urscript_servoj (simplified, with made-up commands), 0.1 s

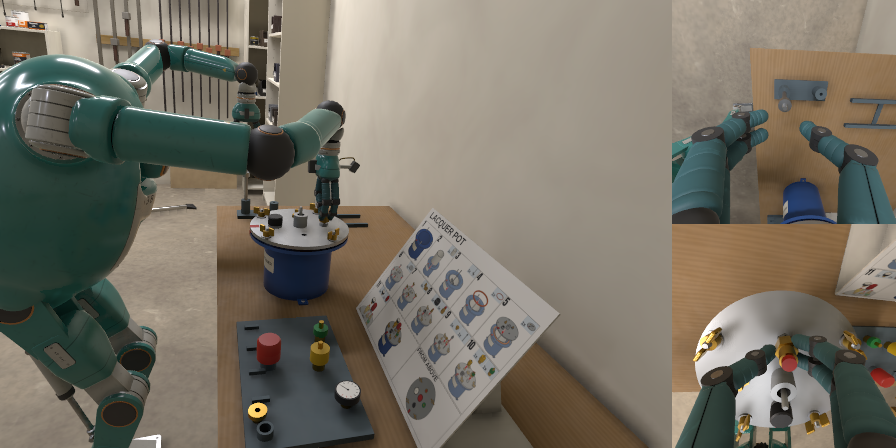R joints 98 35 -61 77 -100 102 -35, 555 -65 197, 1 -8 -100, 10 -99 8, 15, tips 0 -17 145, 12 16 146, -12 16 146. L joints 94 108 -74 115 -75 83 28, 395 423 248, 1 0 -100, 100 -1 1, 34, tips 0 26 145, 12 -25 147, -12 -25 146. Torso joints 434. Base. Camera 296 -1024 561, 27 89 -37, 96 -26 9
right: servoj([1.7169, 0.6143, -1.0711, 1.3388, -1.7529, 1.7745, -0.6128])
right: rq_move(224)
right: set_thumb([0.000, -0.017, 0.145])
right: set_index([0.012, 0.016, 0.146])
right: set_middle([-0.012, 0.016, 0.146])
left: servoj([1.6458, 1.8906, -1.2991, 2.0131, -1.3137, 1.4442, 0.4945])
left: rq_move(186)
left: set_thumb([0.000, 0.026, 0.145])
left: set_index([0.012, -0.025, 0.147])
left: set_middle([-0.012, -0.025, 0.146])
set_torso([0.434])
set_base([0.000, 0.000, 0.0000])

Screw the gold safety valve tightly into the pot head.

right: servoj([1.7311, 0.6109, -1.0859, 1.2918, -1.7134, 1.7668, -0.1377])
right: rq_move(255)
right: set_thumb([0.000, -0.004, 0.141])
right: set_index([0.012, 0.006, 0.143])
right: set_middle([-0.012, 0.005, 0.142])
left: servoj([1.6474, 1.8915, -1.2977, 2.0131, -1.3127, 1.4456, 0.4945])
left: set_thumb([0.000, 0.026, 0.146])
left: set_index([0.012, -0.025, 0.146])
